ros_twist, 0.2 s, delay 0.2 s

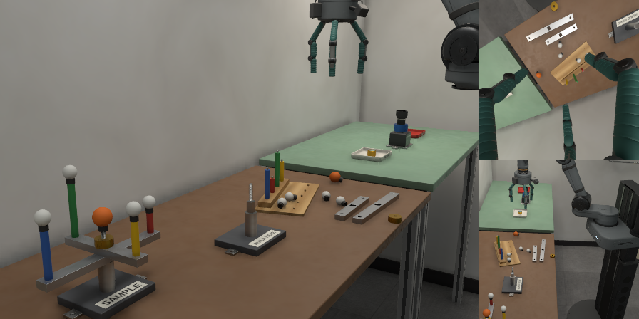R 517 -241 1147, 0 0 -100, -3 100 0, 128. Base. Camera 327 1143 1253, 30 -92 -24, -95 -31 0

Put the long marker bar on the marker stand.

twist: {linear: {x: -0.094, y: 0.028, z: -0.184}, angular: {x: -0.01, y: -0.02, z: 0.81}}
gripper: {position: 0.076}
cmd_vel: {linear: {x: 0.000, y: 0.000}, angular: {z: 0.00}}
